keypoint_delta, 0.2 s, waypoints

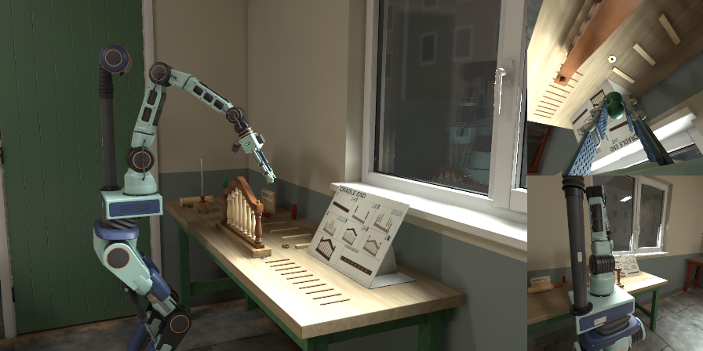R 24 292 1944, 48 87 -11, 23 0 97, 28. Base. Camera 592, 0 15 99, 100 0 0

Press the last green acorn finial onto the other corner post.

R478504456503499518493499464 B500500500
